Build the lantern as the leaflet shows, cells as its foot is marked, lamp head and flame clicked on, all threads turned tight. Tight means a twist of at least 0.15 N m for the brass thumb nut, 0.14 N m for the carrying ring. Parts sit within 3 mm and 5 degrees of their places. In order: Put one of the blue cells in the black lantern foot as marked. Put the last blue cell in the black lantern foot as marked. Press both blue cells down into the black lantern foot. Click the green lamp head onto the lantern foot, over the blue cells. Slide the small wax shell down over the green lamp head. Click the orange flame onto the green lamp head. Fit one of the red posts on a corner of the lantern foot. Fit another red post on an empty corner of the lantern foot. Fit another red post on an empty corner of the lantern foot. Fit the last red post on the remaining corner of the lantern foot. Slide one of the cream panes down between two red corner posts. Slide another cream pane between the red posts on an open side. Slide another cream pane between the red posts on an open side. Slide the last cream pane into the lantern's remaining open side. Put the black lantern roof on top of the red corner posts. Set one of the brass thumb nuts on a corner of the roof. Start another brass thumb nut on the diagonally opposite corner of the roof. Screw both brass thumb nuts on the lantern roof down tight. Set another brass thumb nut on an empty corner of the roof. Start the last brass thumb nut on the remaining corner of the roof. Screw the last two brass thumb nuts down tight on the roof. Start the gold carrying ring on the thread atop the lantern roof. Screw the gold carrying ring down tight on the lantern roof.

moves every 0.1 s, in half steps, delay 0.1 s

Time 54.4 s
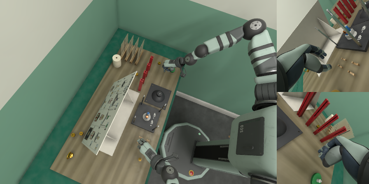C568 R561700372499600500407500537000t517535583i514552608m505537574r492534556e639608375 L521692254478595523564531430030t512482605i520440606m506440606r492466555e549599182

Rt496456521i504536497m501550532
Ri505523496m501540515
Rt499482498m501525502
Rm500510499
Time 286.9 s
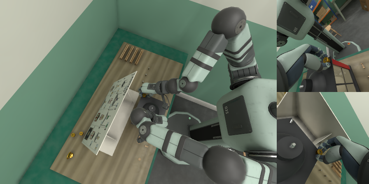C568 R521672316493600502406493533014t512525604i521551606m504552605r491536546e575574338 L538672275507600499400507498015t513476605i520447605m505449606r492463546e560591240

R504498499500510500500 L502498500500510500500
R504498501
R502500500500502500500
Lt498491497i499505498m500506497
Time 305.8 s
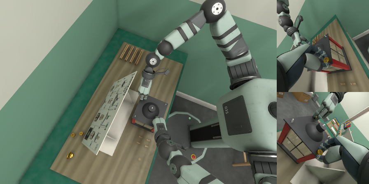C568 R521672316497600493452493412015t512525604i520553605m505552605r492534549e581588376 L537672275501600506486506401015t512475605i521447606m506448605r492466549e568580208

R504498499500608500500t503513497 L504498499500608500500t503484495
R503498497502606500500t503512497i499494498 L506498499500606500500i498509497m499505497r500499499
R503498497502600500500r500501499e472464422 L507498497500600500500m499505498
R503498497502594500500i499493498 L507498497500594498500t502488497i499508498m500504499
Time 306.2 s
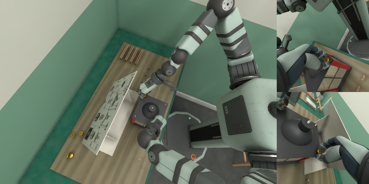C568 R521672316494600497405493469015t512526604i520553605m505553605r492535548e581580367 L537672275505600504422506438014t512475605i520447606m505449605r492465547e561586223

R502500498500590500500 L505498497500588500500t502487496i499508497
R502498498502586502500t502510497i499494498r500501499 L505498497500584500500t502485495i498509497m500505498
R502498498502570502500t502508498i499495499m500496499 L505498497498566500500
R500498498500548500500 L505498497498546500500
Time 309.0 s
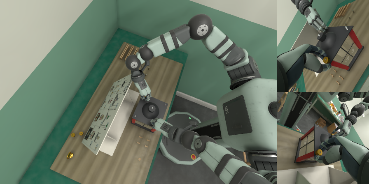C568 R521671316504600494567493426026t513520605i520558605m505558605r492534555e563595353 L538672274494600502588506453026t513480604i520442606m505441605r492466555e575569221

R502500500502418498500 L500498500500414500500e508498619
R504500501502418500500 L502498502502414500500
R504498499500420500500 L502498500502418502500e516512604
R505498497500436500500 L502498498500434502500
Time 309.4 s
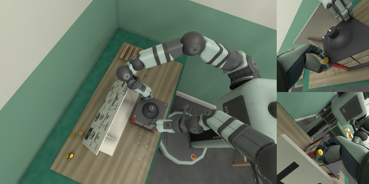C568 R521672317507600498597493476026t513520605i520558605m505558605r492534555e558601338 L538672275492600498599508511026t513480604i520442606m505441605r492466555e579569245

R503498497500456500500 L502500498500454500500
R502498498502478500500 L502500498500474500500
hold
R504498499500500500500
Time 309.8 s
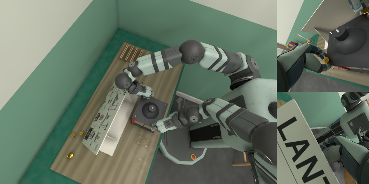C568 R521671316507600500600493496026t513520605i520558605m505558605r492534555e558603333 L538672275493600497594508533026t513480604i520442606m505441605r492466555e580571251

hold
Rt500502500i500498500m500498500 Lt500499500i500503500
R502500498500502500500t500506500i500494500m500495500 L502500498500502500500t500495500i500506500m500504501
R500500498500504500500m500494500 L502500500500506500500i500506499
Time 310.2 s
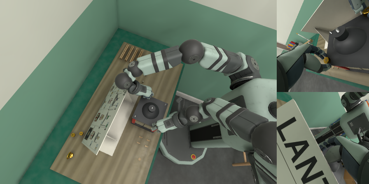C568 R521671316507600499600493496022t513522605i520556606m505557606r492534555e558603334 L538672275493600497594508532023t513479604i520444606m505442605r492466555e580571251

R502500498500512500500t499505500i500494500m500494500 L502500500500512500500t500495500i500506500m500505500
R504500499500522500500t499499500m500499500 L502500498500522500500t500501500i500501500m500506500
R504500501500542500500t500506498i499497499m500497498 L502498498500542500500m500506500
R502500500500564500500t501512496i499496498m500496497r500500498 L502500498500564500500m500506500
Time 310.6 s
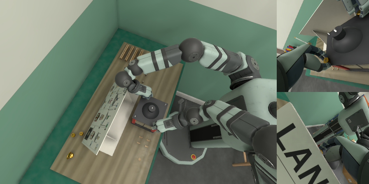C568 R521672316507600498597493479017t512523605i521552606m505554606r492534555e558602338 L538672275492600498599508515018t513477605i521446606m505448606r492466555e579570246

R502500498500578500500t502512497 L502500498502578500500t500495499i499505499m500502498
R502498498500582500500t502510498r500500497 L502500498502584498500t500491498i499507498m500502497r500500498e483498385
R502498498500584500500t502509498m499495499 L504500499500586498500t501490498m500502498e499496395
R502498498500584502500r500500498 L504498499500586500500t501490498m500503499r500500497e501504406
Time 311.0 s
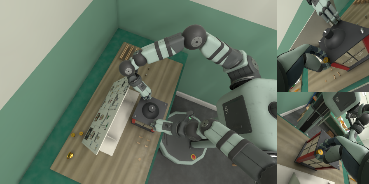C568 R521672316506600495570492429016t513525605i521553605m506554605r492534553e562597351 L538672275494600502591506459015t513476604i521447606m505449605r492466554e577568225

R502498498500586502500r500500498 L504498501502588500500i499507498
R502498498500592500500 L502498500502594500500t501490497i498508498m500505498r500500498
R503498497500600500500m500495498r500500498e551476573 L502498500502602500500t501492498i498507498m500504498r500500498
R502498498500604500500 L502498500502608502500r500500498
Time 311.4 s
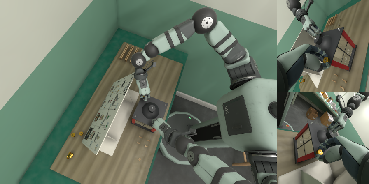C568 R521672316501600493511492401015t513525605i521552605m505553605r492534550e572590366 L538672275498600505546506411015t512475604i520447606m505448605r492466551e573575206

R502498498500606502500t501510497r500500498 L502498500502608502500r500500498
R502498498500606500500t501512497i498495499r500501498 L502498500500608502500t502489497i499508498r500500498
R502498498500606500500t502513496m500495498 L504498501500608500500t502488497m500504499r500499498
R500500498502608500500i499494498 L504498499500608500500t501487496i499509497
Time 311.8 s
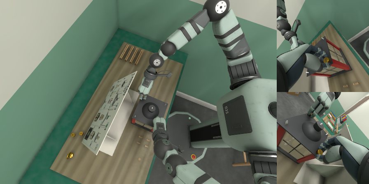C568 R521672316497600493440493421015t512525604i520552605m505553605r492535548e582585374 L538672275502600506470506405015t513476604i520448606m505449605r492466549e566582209

R500500498502606500500i499494498r500501499 L504498499500606500500t501487496
R502498498502602502500m500494498e481466430 L504498499500602500500t501489497i499508498r500499499
R502498500500598502500 L504498499500596500500t501491498i499507498m500502499
R500498500500592502500 L504498499500590500500
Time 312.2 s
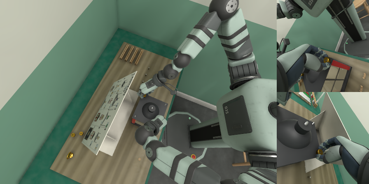C568 R521672316493600498402493481015t513526604i520553605m505553605r492536547e580577361 L538672275506600503414506449015t512476604i521448606m505449605r492465548e560588225

R500498500500586500500 L505498497498586500500r499499499
R500498500500572500500 L503498497498570500500
R502498500500554502500 L502498498498550500500
R502498500500532502500 L502498498500528500500t502489497i498507498
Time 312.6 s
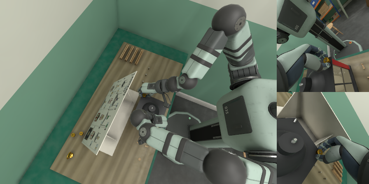C568 R521672316493600502405493532015t513525604i520553605m505553605r492536547e576574339 L538672275507600499400507498015t512476605i521448606m505448605r491464547e559591240

R502498500500514500500 L502498498500512500500t502488497m501504499
Li498508497
Lt503487496m500505498
Rm500495498
R502498500502498500500t501506498i499497499m500498499 L502498498500496500500t501494499i499504499m500502499
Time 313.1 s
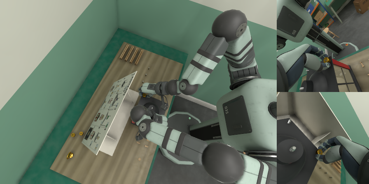C568 R521672316493600502408493537015t513525604i520552605m505553605r492536547e575574336 L538672275507600499400507503015t512476604i520448606m505449606r491464547e560592241

R502498500500494500500t500499500i500501500m499500500 L502498498500492500500t499500500i500500501m501500500
R502498500500478500500m500501500e498504536 L502498498500480500500t499501500i500499500m500499500
R502498500500458500500i500501500m500501500 L502498498500460500500t500501500m500499500
R502500500500438500500t500500499i500501500m500501500e515504587 L502498498500438500500i500499500m500499500
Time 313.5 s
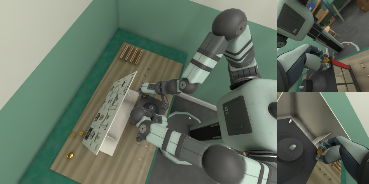C568 R521672316493600502404493527018t513523605i520554605m505554605r492536547e576574343 L538672275507600499401507493018t511477605i520447606m505447606r491464547e559591237

R502498500500420500500t500499500i500502500m500502500 L502498498500420502500t501502500i500498500m500498500
R502496500500410500500t499497500i500503500m500504500 L502496498500410502500t501505500i500494500m500495500r500500501
R502496500498404500500t499497500 L502496500500406500500t501504500m500495499r500501504
R502498500498402502500t499498500i500502500r500499502 L502498498502402500500t500501499i499497499r501503505
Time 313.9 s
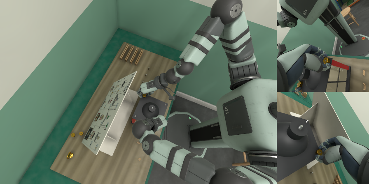C568 R521672316494600498405494471022t513521604i520556605m505556605r492536547e581579366 L538671275505600503421506439024t512480605i521443606m505443606r491464547e561586221

R500498498498396502500r500499504 L502500498502398500500t500499500m500499500r501502506e531478417
R500498498500390502500r500498505 L503498497500392500500
R500498498500386502500r500499505 L503498497500390500500t500499500m500501500r500500504
R502498500500386500500t500501500r500499504 L502498498500390500500
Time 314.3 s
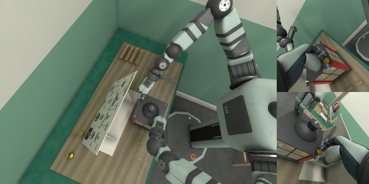C568 R521672316496600493451493413025t513520604i520558605m505558605r492534552e580586373 L538672275501600506484506401026t512480605i520442605m505441606r492466553e569580206

R502498498500388500500r500500503 L502500500500390500500
R502498498500390500500 L500500500500388502500
R502500500500398500500 L502498498500396502500e518462559
R504500501500406498500 L502498500500406502500e511468580
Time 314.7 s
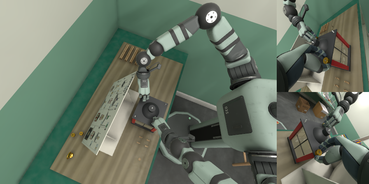C568 R520672316501600493528493404025t513521604i520558605m505558605r492534555e568592361 L538672274496600504560505420025t513480604i520442605m505442605r492466555e575572211

R504498501500412498500 L502498500500412500500e502482591
R504498499500414500500 L500498500500414500500e501490607
R502498498500416500500 L502498500502414502500e508496621
R502500498502416500500 L502498500500414502500
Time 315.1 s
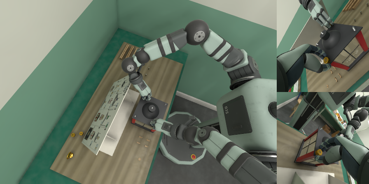C568 R521672316505600495579493440025t513521604i520558605m505558605r492534555e560599346 L538672274494600501595506470025t513480604i520442605m505442605r492466555e576569232

R504500499502418500500 L502498500500414500500
R504498499500432500500 L502498500500428502500
R502498498500452500500 L502498498502450502500
R502498498500474500500 L502500498502472500500
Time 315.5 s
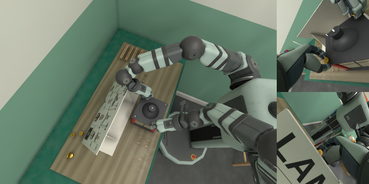C568 R520672317507600499599493489025t513521604i520558605m505558605r492534555e558603334 L538672275492600497597508524025t513480604i520442605m505442605r492466555e581570251

L500500498500488500500
hold
R504498499502500500500 L502498498
hold
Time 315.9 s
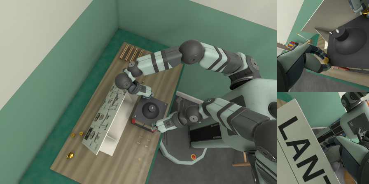C568 R520672316507600499600493496025t513521604i520558605m505558605r492534555e558603333 L538672275492600497594508533025t513480604i520442605m505442605r492466555e581571252

Ri500499500m501499500 Lm500501500
R502500498500502500500t500504500i500496500m501496500 L502500498500502500500t500497500i500503500m500504500
R504500499500504500500t500505500i500495500m500495500 L502500500500504500500t500496500i500504500m500505500
R504500501500510500500i500495500m500495500 L502500500500510500500t500496500i500504500m500505500
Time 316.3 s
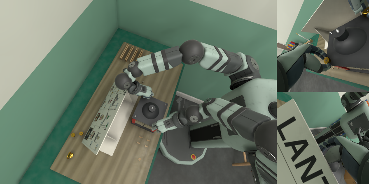C568 R521672316507600500600493496021t513522604i520556605m506556605r492534555e558603333 L538672275492600497595508532022t513478604i520443605m505444605r492466555e581570252

R504500501500518500500t500499500i500495500m500495500 L502500498500518500500t500496500i500504500m500505500
R504500499500538500500i500495500m500499500 L501500496500538500500t500501500i500504500m500501500
R502500498500562500500t500502499i499499499m500498499 L500500498500560500500t500499500i501500500
R502498500500578502500t501509498i499499499m500497498r500500499 L502500498500578500500t500494498i500502499m500503498r500500499
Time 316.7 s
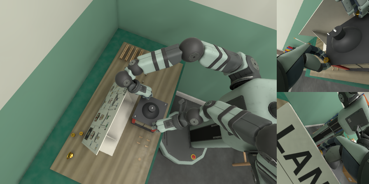C568 R521672316507600499597493476018t512522605i521551606m505553606r492534555e558601340 L538672275492600498599508512018t513477605i520446605m505447606r492466555e580569244

R500498498500584502500t501512497i499498499m500495498r500500497 L502500498502586498500t501489497i499503499m500505498r500500497e471502375
R502498498500586500500i499496499m499494498 L501500496502586498500t500491498e484504378
R502498498500586500500t501508498 L500498498502586500500e496506399
R502498498500586500500t500509498i499495498m499493497r500500498 L502498500500588502500t499491498i500504499r500500498e491518410
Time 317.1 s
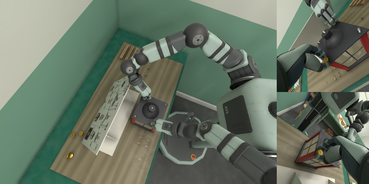C568 R521672316505600495565493425015t513525604i520551605m505554606r492534553e564595355 L538672275494600503588506454016t514476604i520446605m505448605r492466553e577569221

R500498498500592502500t500508499i499496499r500500498 L502498500500594502500t499490497i500505498m500505498r500500498
R500498498500600502500t500508498m500494498r500500498e552476577 L500498500500602500500t499489497r500500498
R500498498500604502500t500510498m500494498r500500498 L500498500502608500500m500506498r500500498
R502498500500606502500t500512497i499495499r500500498 L500498500502610500500r500500498
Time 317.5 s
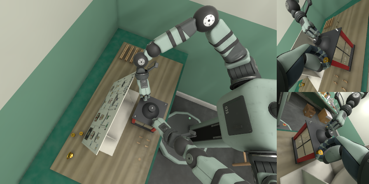C568 R521672316501600493503493400015t513524605i520551605m505553606r492534550e575589370 L538672275498600505539506408015t513475604i520447605m505448605r492466551e572576206

R500498500500606500500t500513496i499495498m500493497r500500498 L502498500502608502500
R500500500500606500500r500501498 L502498500500608502500r500499498
R500500500500606500500 L502498500500608500500
R502500502500606502500 L502498500500606500500
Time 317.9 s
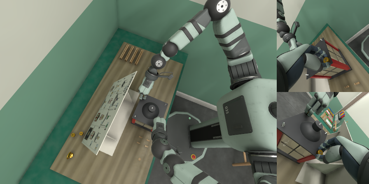C568 R522672315496600494434493425014t513525604i520551605m505553606r492534548e582583373 L538672275502600506463506407015t513475604i520447605m505448606r492466548e564583213

R502500502502602502500e483462431 L502498500500602500500
R502498502502598500500t500511497i499494498m500491496r499501499e472466406 L504498501500596500500r500499499
R502498502500594500500 L504498501500590500500
R502500502500588500500 L504498499498586500500
